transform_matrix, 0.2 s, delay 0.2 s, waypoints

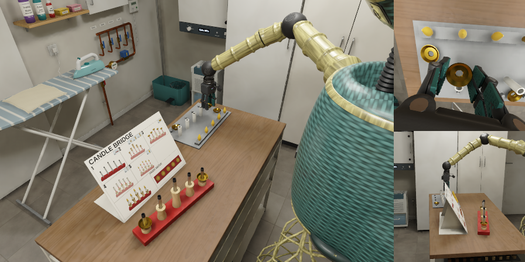R 806 -519 103, 0 0 -100, 22 98 0, 48. Base. Camera 142 716 947, 42 -69 -60, -86 -51 -1
matrix: -0.976 0.219 0.003 0.806 0.219 0.976 -0.005 -0.519 -0.004 -0.004 -1.000 0.103; gripper: 0.048
base: 0.000 0.000 0.000

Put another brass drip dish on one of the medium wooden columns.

matrix: -0.976 0.217 -0.001 0.795 0.217 0.976 -0.008 -0.485 -0.001 -0.008 -1.000 0.134; gripper: 0.039
base: 0.000 0.000 -0.001
